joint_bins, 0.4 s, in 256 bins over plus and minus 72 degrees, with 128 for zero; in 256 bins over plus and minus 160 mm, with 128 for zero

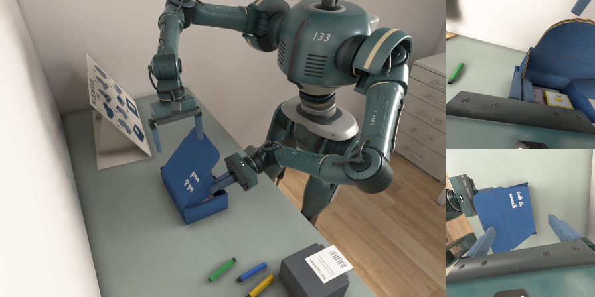R joints 106 19 -110 77 113 -72 -26, 536 -51 232, 2 16 -99, 98 -20 -1, 110. L joints 63 29 -111 109 -26 -76 110, 500 47 103, 95 -20 -25, -20 -98 1, 2. Torso joints 453. Base. Camera 886 565 770, -49 -60 -63, -77 64 0

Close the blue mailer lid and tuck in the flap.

127 130 127 134 126 131 132 255 128 128 128 128 128 128 128 1 128 128 128 128
